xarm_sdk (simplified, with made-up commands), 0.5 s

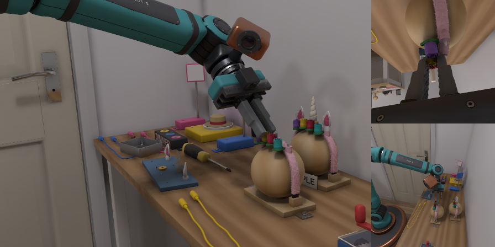R 649 -69 143, 5 -70 -72, 100 7 0, 14. Base. Camera 130 -716 352, 47 85 -23, 87 -49 -6
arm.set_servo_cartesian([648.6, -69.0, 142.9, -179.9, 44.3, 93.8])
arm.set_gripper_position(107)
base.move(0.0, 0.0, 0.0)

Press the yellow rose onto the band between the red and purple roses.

arm.set_servo_cartesian([648.1, -69.3, 138.7, -178.5, 44.2, 94.9])
arm.set_gripper_position(1)
base.move(0.0, -0.1, 0.0)
